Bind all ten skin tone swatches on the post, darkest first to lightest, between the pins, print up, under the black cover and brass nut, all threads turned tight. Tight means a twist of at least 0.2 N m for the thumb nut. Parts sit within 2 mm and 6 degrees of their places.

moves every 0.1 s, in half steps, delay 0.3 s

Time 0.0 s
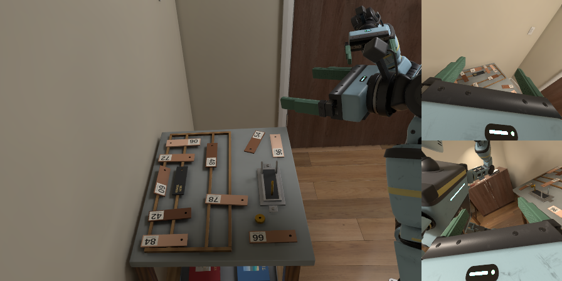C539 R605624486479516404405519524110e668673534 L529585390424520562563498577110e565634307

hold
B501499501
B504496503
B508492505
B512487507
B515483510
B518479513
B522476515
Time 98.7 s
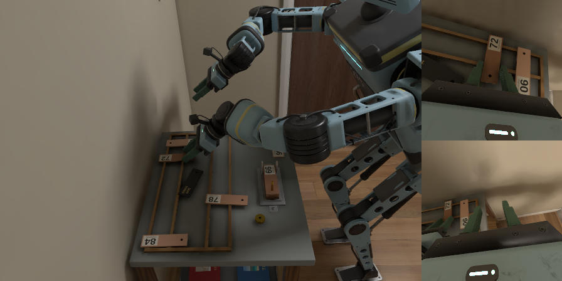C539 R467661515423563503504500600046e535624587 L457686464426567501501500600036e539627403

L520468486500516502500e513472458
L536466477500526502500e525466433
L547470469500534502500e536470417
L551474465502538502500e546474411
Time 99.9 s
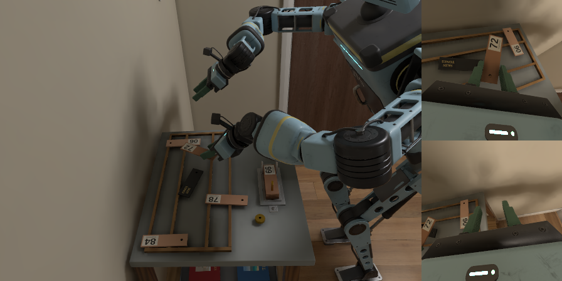C539 R467661515423563503504500600046e535624587 L478672450435564541553500585035e558613369

L528494479502520500500e524482485
L524494483502518500500
L528496481502520502500
L539496475500528502500
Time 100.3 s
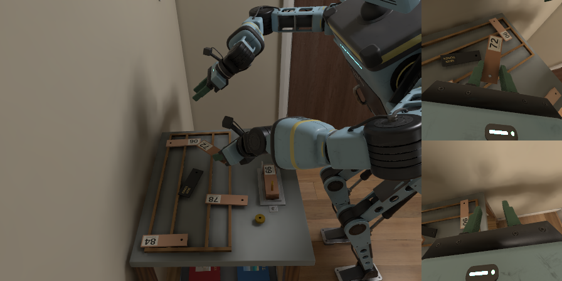C539 R467661515423563503504500600046e535624587 L488669443446563556572500569035e567602363

L549494469502534502500
L555494467504538500500
L557496465504540500500
L557496463502540502500
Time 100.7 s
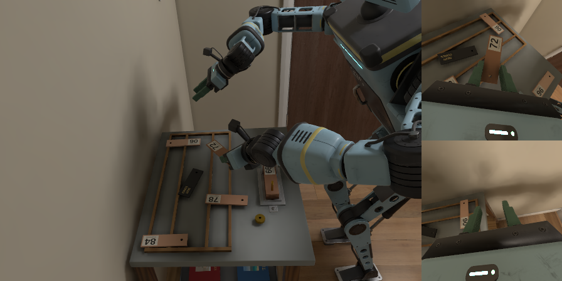C539 R467661515423563503504500600046e535624587 L495668439456562565583500556035e574609356

L557498463502540502500
L557500463504540500500
L555500463504538500500
L549504467502534500500
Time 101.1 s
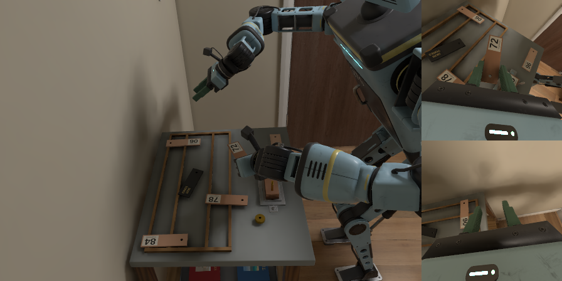C539 R467661515423563503504500600046e535624587 L507667431475560576595500531035e585617350

L541506471502528500500
L528512479500520500500
L516514490500512500500
L508514496
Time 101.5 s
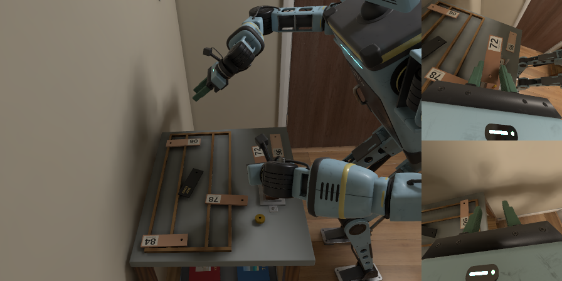C539 R467661515423563503504500600046e535624587 L517666424494558581600500507035e590620348

L502508498500502500500
L500504500
hold
hold
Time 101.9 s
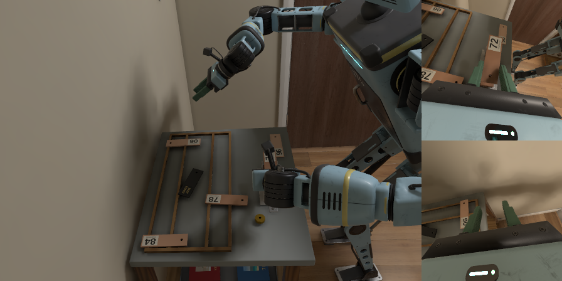C539 R467661515423563503504500600046e535624587 L523669420505558582600500494035e590621348

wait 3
L502502502498500500500
L502506504
L500510502
L500512500500502500500
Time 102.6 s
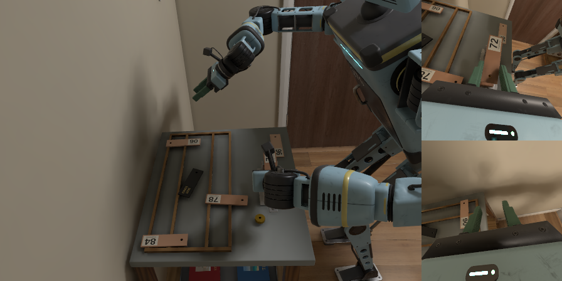C539 R467661515423563503504500600046e535624587 L523669420505558582600500494035e590621348

L500512498
L500512498
L500512498
L500512498
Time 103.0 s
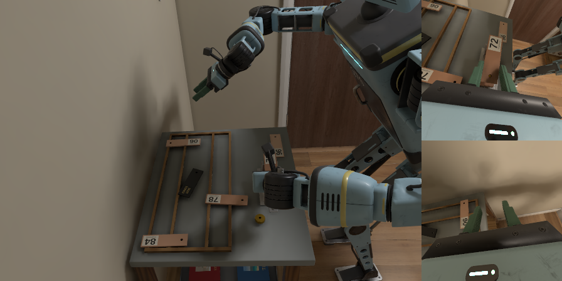C539 R467661515423563503504500600046e535624587 L523671420505558581600500493035e589621348

L500512500494500500500
L500512500488500502500
L500512500484500502500e498488500
L502514502482500500500e492484502
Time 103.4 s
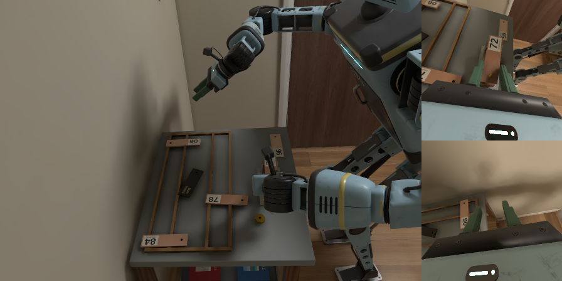C539 R467661515423563503504500600046e535624587 L523674420506558581600500493035e589622349

L502514500488500500500
L500512500
L500512500
L500512500
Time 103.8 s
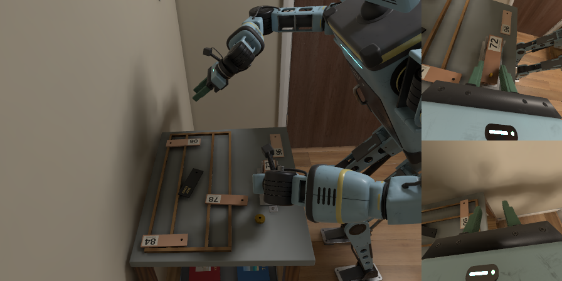C539 R467661515423563503504500600046e535624587 L523677421504567574600501494035e588620349

L502512500
L502510500
L502508500
L500500500
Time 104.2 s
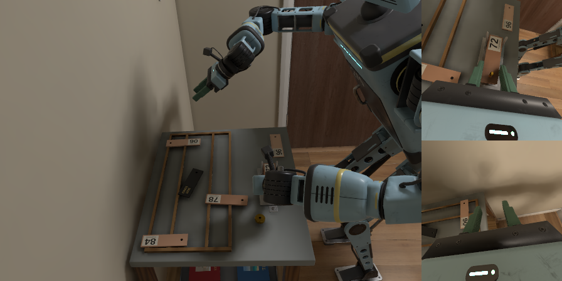C539 R467661515423563503504500600046e535624587 L523679421504568573600501494035e587621349

hold
hold
hold
hold
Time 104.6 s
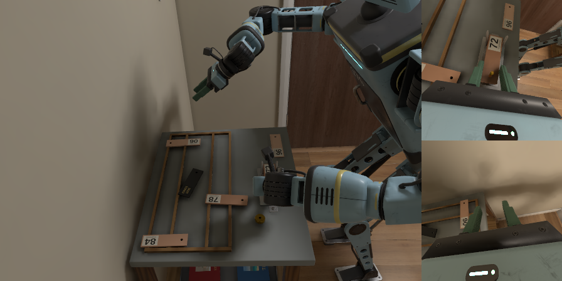C539 R467661515423563503504500600046e535624587 L523680421504568573600501494035e587621349

hold
L500500500500500500511
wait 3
L500496500
L500482500
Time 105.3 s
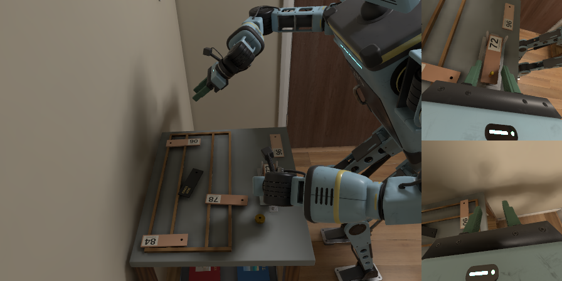C539 R467661515423563503504500600046e535624587 L523680421504568573600501494046e587621349

L498466500498496500500
L490454500496486500500
L480456498496474500500
L476472497496466498500
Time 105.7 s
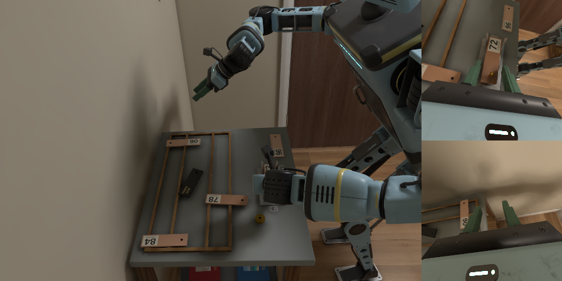C539 R467661515423563503504500600046e535624587 L523678421504568573600501494046e588620349

L474490495494464498500
L474500495494464498500
L474502497494464500500
L476504497494462498500
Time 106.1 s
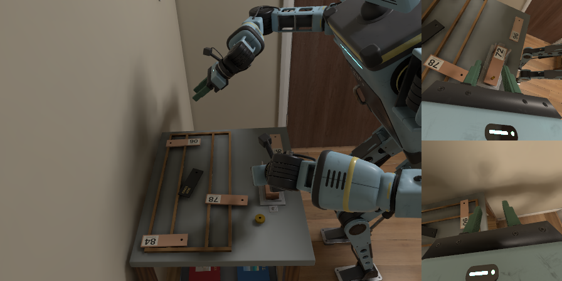C539 R467661515423563503504500600046e535624587 L519670420490571570599500514046e591618348

L476504495494462498500
L476504493494464498500
L476506493496464496500e492486502
L476508493496462496500
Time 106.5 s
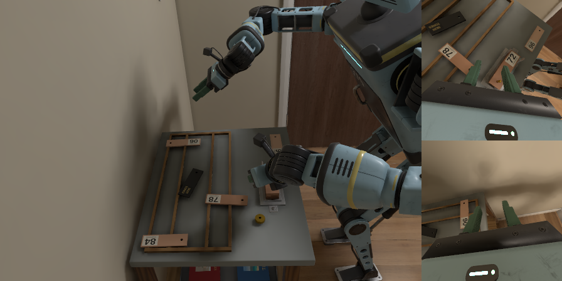C539 R467661515423563503504500600046e535624587 L513671419473574562591500541046e593617347

L476508495494462496500
L478510494496462496500
L478510492496462496500
L478510492496464494500
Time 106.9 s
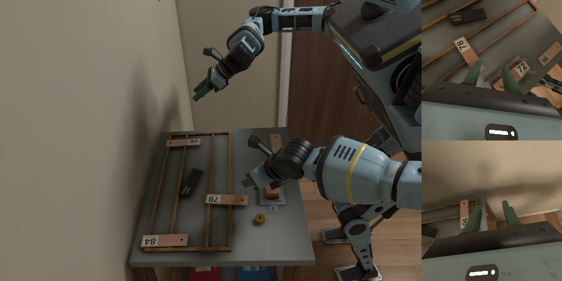C539 R467661515423563503504500600046e535624587 L508672418459577549577500564046e592615347

L480512492496464494500
L480512492498462494500
L480512492498462494500
L480512492498462494500
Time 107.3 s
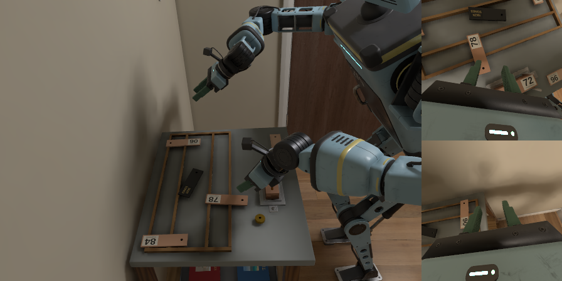C539 R467661515423563503504500600046e535624587 L503674416450580534557500582046e588614349

L480512492498464494500
L484512494498470496500e468494517
L488510496498476496500
L492506496498482498500
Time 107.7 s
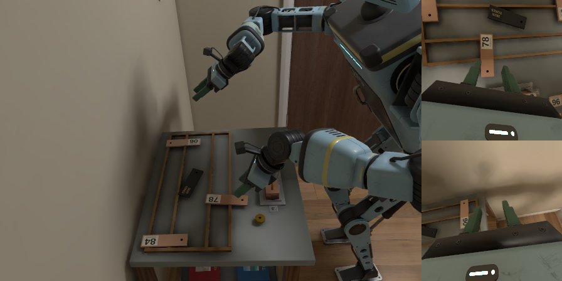C539 R467661515423563503504500600046e535624587 L499677415447582519532499595046e582614352

L494504498500488498500
hold
hold
hold
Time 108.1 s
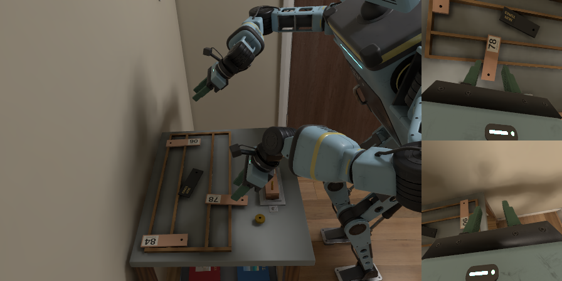C539 R467661515423563503504500600046e535624587 L496679414446584509516500599046e577613355

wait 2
L500510500
L500522500
L500530500
L500530500500498500500
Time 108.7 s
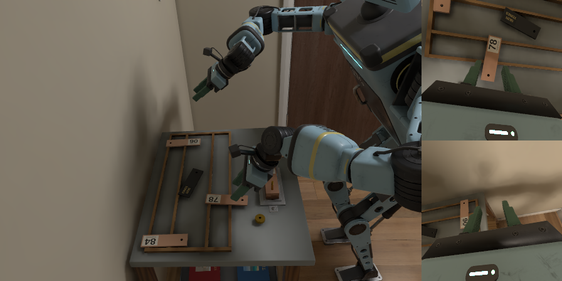C539 R467661515423563503504500600046e535624587 L496679414446584508515500599046e576613355

L500526500
L500520498
L500510498
hold
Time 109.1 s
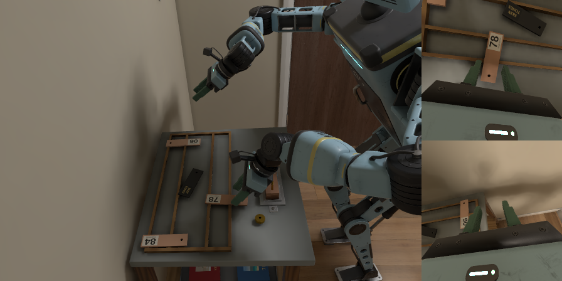C539 R467661515423563503504500600046e535624587 L496684414447584508514500599046e575616355

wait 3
L500500500500500500460
L500500500500500500460
L500500500500500500460
L500500500500500500490
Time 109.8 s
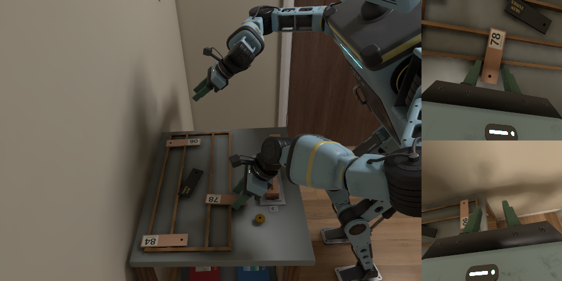C539 R467661515423563503504500600046e535624587 L496687414446584508514500599046e575617356

L500494500500502500490
L502480502500506500490
L506468504500514502500
L514466506500524502500
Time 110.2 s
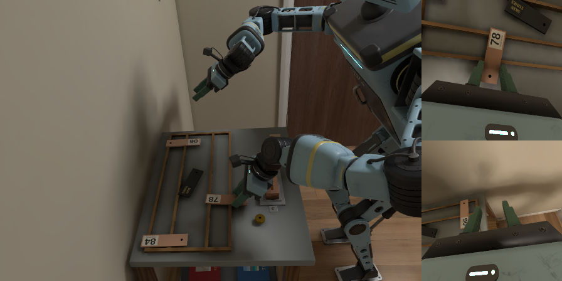C539 R467661515423563503504500600046e535624587 L496687414446584508514500599035e575617356

L518468508502532502500e532484483
L518472508502534502500e532486483
L518474508502536504500e528490487
L520474508502536504500
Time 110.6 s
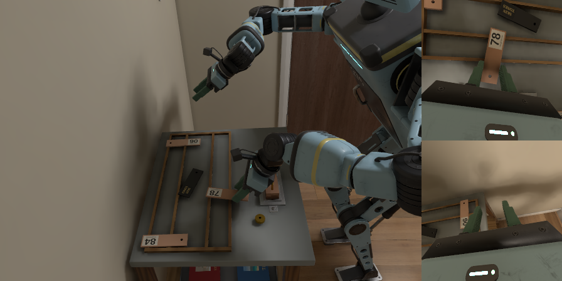C539 R467661515423563503504500600046e535624587 L497681415447584513524500597035e578615354

L520472508502536502500
L522476508502538502500
L522478508502538502500
L522482508502536502500
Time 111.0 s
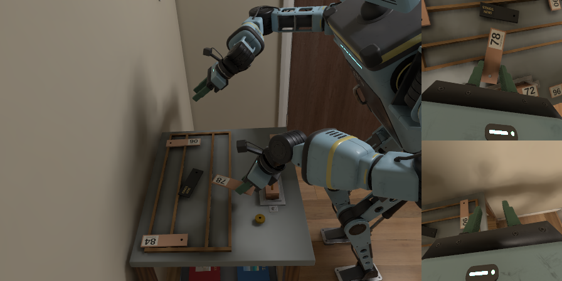C539 R467661515423563503504500600046e535624587 L502675416450582528549500587035e585613351

L522484508502536502500
L522486506502536502500
L522488506502536502500
L522490508502538502500
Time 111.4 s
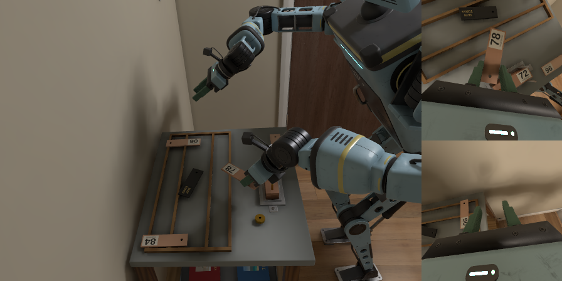C539 R467661515423563503504500600046e535624587 L507670418459581542571499571035e589613349

L524494505502538502500
L524496505504536502500e498498500
L524496505504536502500
L524498505502536500500
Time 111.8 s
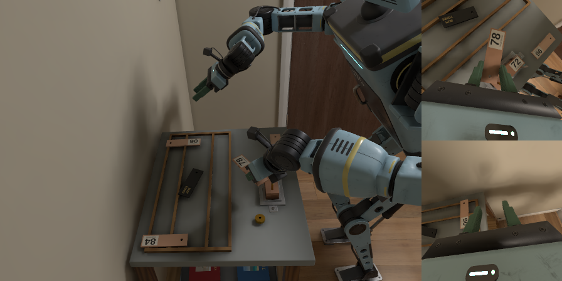C539 R467661515423563503504500600046e535624587 L511668419470580553587500549035e591614348

L524502505502536500500
L524500505502536500500
L522502504502532500500
L518504502502528500500
